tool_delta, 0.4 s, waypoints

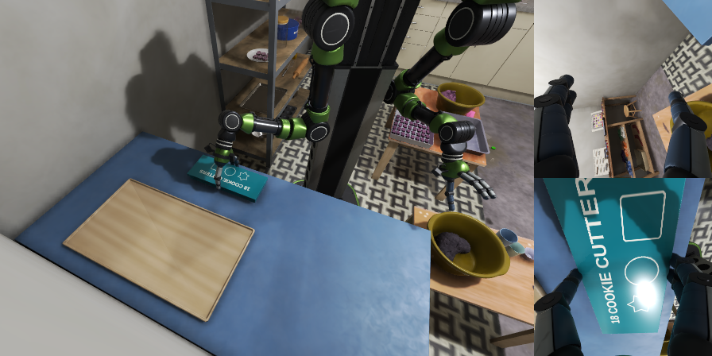R -153 776 656, 0 100 -1, 40 1 91, 115, tips 0 -66 146, 12 66 147, -12 66 147. L 678 671 463, 16 32 -93, -5 95 31, 126, tips 0 75 145, 12 -74 147, -12 -74 147. Base. Camera 1612, 1 77 64, 100 -1 0

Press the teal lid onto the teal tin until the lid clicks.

R499500504500500500485t500528504i500478504m500478504 L499500500 B500500500
